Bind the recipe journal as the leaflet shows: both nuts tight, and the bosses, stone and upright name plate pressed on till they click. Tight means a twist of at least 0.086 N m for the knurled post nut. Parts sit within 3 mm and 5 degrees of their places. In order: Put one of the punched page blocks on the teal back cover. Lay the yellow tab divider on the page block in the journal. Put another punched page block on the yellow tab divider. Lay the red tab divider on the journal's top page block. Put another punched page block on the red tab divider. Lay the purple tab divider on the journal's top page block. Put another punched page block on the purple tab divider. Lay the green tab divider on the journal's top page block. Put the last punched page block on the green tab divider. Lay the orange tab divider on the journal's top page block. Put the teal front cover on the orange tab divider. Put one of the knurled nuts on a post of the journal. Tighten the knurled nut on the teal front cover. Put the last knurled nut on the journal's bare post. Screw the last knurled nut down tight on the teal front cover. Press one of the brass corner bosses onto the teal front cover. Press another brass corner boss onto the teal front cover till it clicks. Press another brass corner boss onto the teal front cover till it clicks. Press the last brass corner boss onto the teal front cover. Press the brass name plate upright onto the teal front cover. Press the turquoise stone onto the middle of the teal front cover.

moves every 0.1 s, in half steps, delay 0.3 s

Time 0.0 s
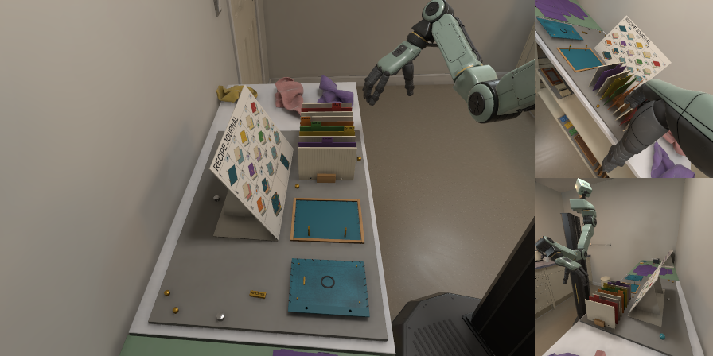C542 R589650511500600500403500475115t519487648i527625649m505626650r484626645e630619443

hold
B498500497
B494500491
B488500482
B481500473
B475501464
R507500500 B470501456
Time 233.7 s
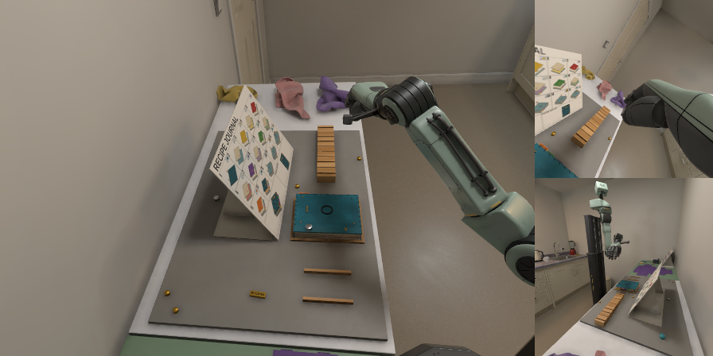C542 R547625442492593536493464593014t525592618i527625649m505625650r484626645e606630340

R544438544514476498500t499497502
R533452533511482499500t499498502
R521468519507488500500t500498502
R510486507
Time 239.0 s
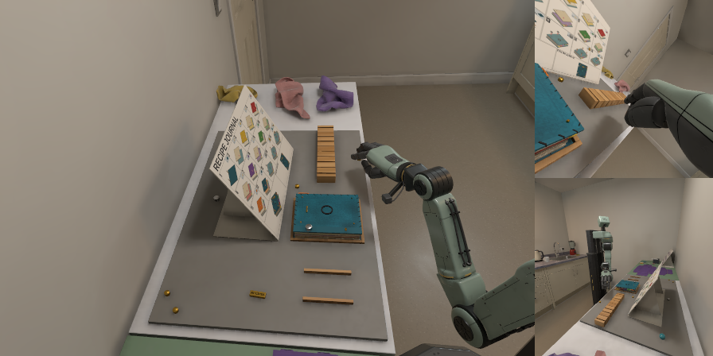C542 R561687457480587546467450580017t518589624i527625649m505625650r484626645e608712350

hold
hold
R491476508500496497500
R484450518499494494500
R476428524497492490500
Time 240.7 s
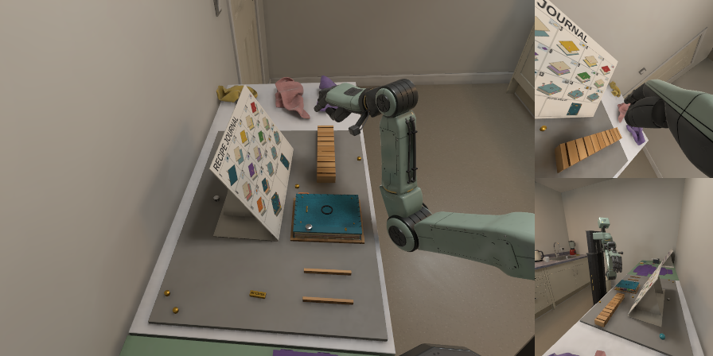C542 R534641468493591540443463573017t518589624i527625649m505625650r484626645e575679399

R400464479507496490500
R400474476506498492500
R398480472506500492500
R398488469508500493500
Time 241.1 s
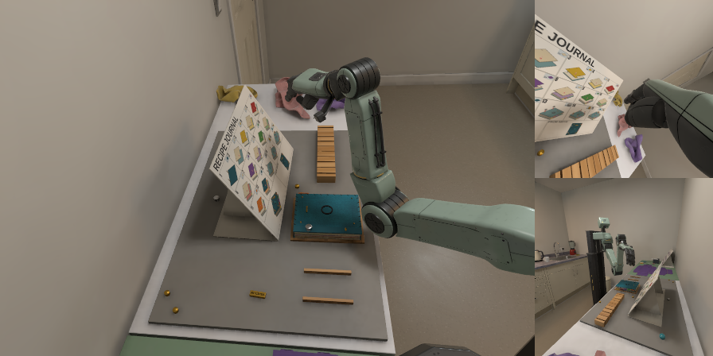C542 R514630466500591542436468570017t518589624i527625649m505625650r484626645e558665398

R397494466506500495500
R397502463506502495500
R398506462505504496500
R401514459505504496500
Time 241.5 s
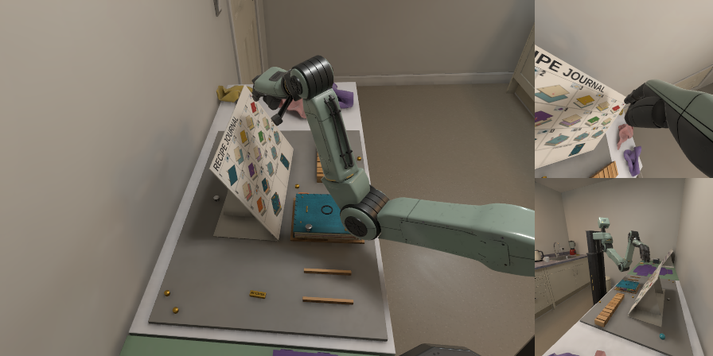C542 R492625460506589545434470568017t518589624i527625649m505625650r484626645e543656390

R405522457506504499500
R406528455504506501500
R407534454504508501500
R412542450505510504500
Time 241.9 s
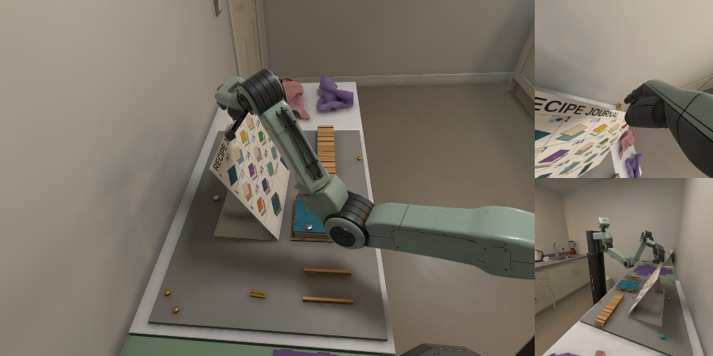C542 R469626452511587548434471569017t518589624i527625649m505625650r484626645e532650379

R418550449502512507500
R426558448500514507500
R432564447498516509500
R440574446499518512500
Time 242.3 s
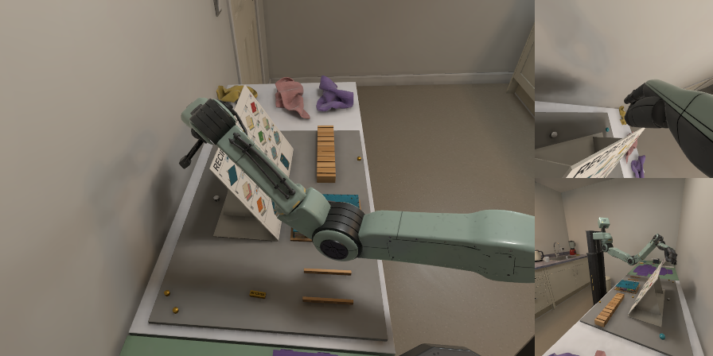C542 R449632441515586549439469573017t518589624i527625649m505625650r484626645e525644368

R453580446497518513500
R468586447495520516500
R479588451494522518500
R494592455491524518500
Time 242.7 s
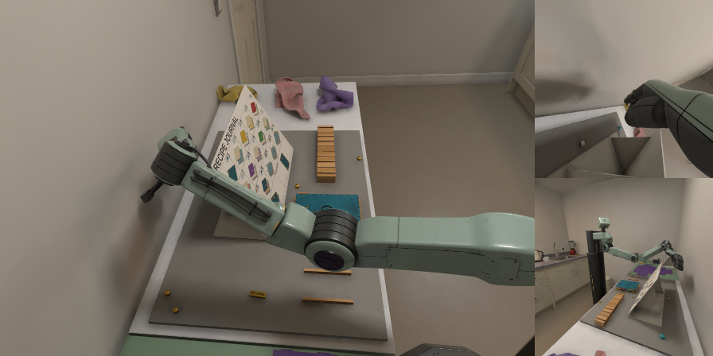C542 R434646429516587546451466581017t518589624i527625649m505625650r484626645e520638358

R507594458489524521500
R521592463489524521500
R532586472489522521500
R532566482489518517500
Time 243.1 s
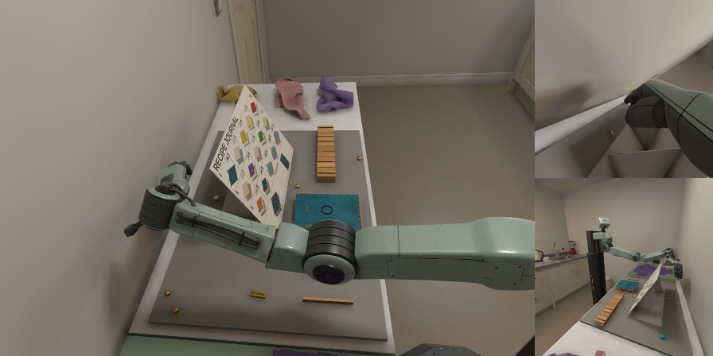C542 R429666418512591539470466589017t518589624i527625649m505625650r484626645e518640352

R527544491493512510500
R518522496496506505500
hold
hold
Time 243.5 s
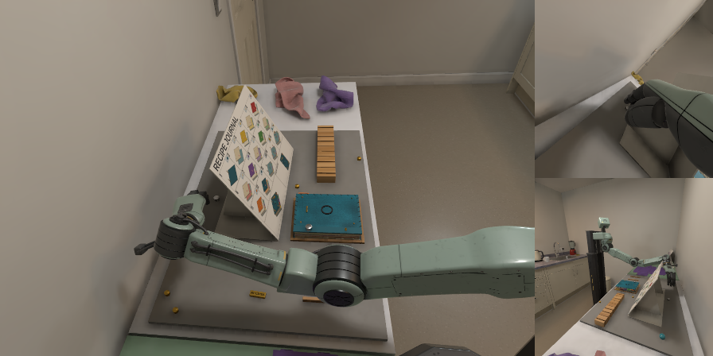C542 R435684411503595530491470595017t518589624i527625649m505625650r484626645e523655349

hold
R498512519493500502500
R495522536489500504500
R496524548489500504500
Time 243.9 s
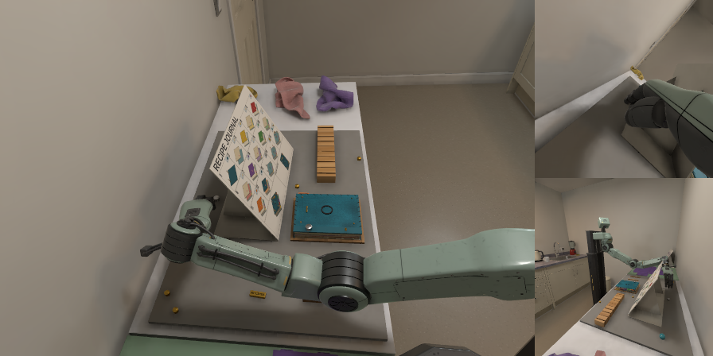C542 R437687410501596529494471596017t518589624i527625649m505625650r484626645e525659349

R498522552489500504500
R502512552
R505502552
R507500550
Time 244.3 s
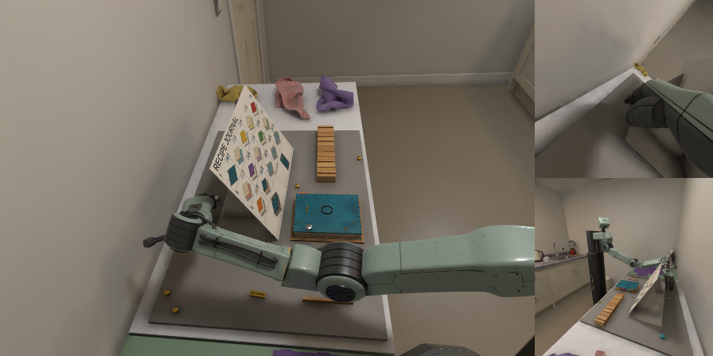C542 R436691417499597523494477597017t518589624i527625649m505625650r484626645e525656353

R505498552
R506498545
R506500535
R503500520
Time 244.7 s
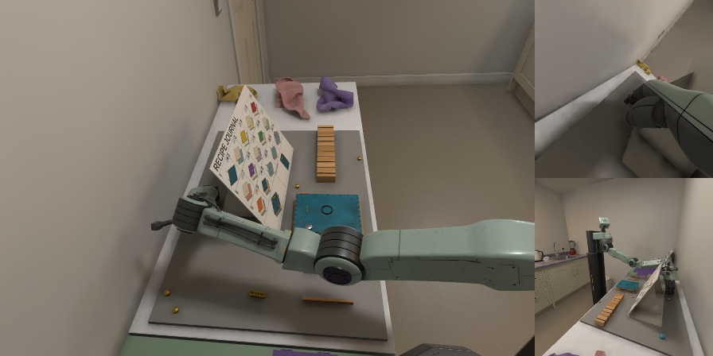C542 R437693428498598520495480598017t518589624i527625649m505625650r484626645e525652361

hold
hold
hold
R503510502
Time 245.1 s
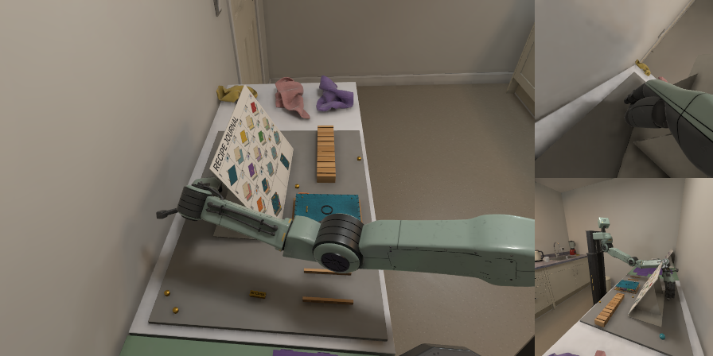C542 R438693436498598520495480598017t518589624i527625649m505625650r484626645e525649365

R505520506
R505524506
R503520502
R500512493
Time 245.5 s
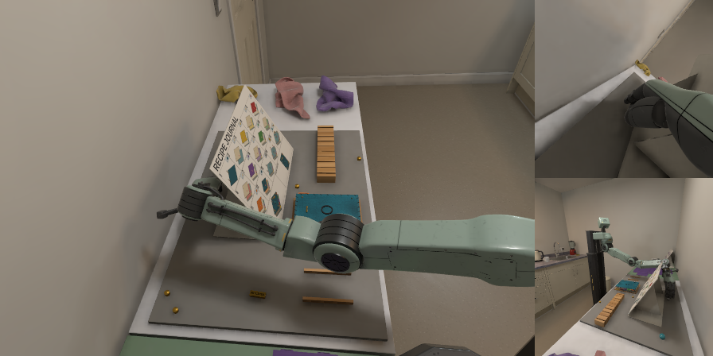C542 R438694436498598520495480598017t518589624i527625649m505625650r484626645e525649365

R499508484
R496500482
R497500480
R497500478
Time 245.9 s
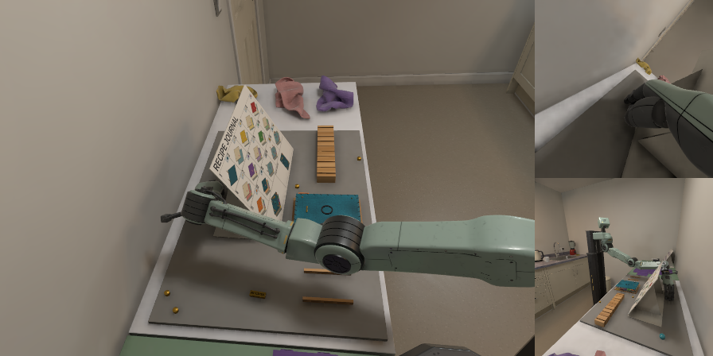C542 R439698437498598520495480598018t518589624i527625649m505626649r484626645e526651365

R495500474
R494500468
R494500465
R494500465
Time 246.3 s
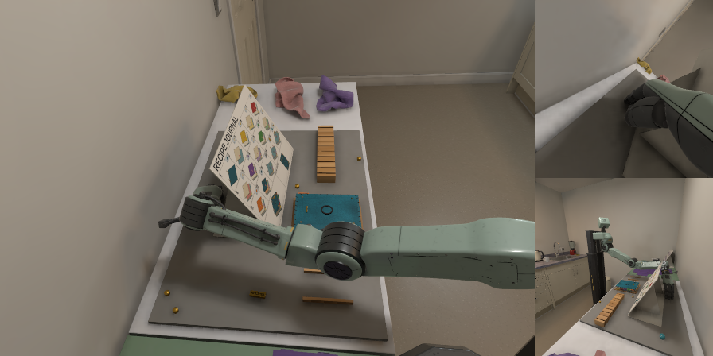C542 R438698432498598520495480598018t518589624i527625649m505626650r484626645e526653362

R494500465
R494500465
R494500465
R494500465
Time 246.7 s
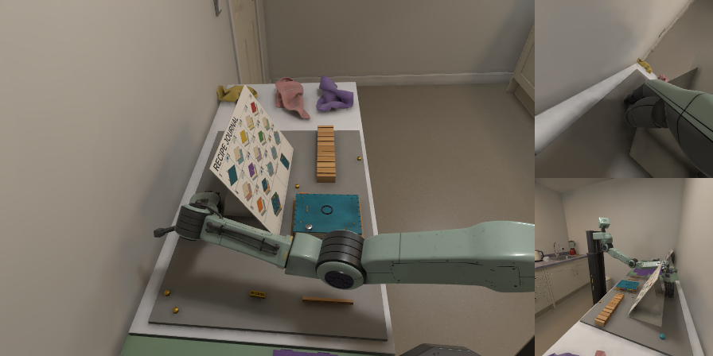C542 R437698425498598520495479598018t518589624i527625649m505626650r484626645e526655358

R494500465
R494500465
R495498471
R499492489
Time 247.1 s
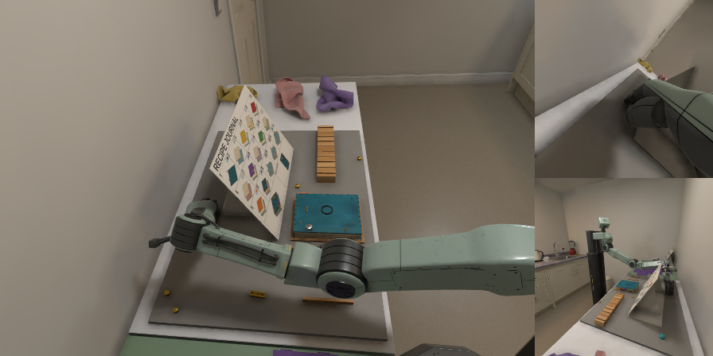C542 R436698417498598520495480598018t518589624i527625649m505626650r484626645e525657354

R501484506
R503468510
R501454506
R502450501
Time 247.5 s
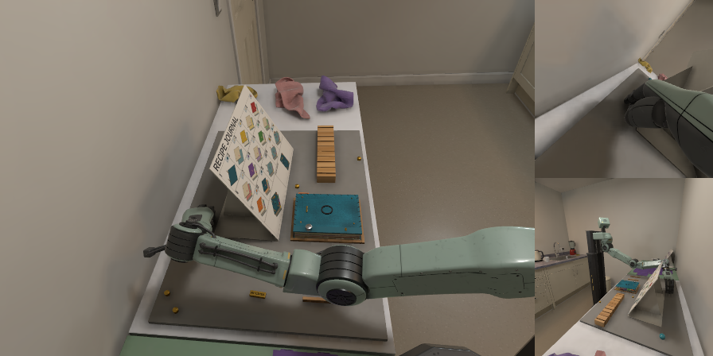C542 R435697411498598520495479598018t518589624i527625649m505626650r484626645e525657351

R500456500
R500476500
hold
hold
